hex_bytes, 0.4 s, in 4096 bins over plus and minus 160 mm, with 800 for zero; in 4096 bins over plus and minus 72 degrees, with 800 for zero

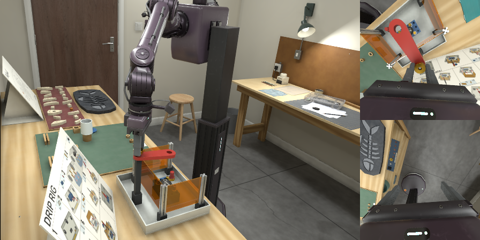R -162 262 1954, 0 100 0, 58 0 82, 110. L -93 440 788, -1 100 -1, -14 -1 -99, 28. Base. Camera 655, 3 39 92, 100 -8 0

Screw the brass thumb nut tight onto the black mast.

8008008008008008000007FB8048017FD802AD8FFF800800800
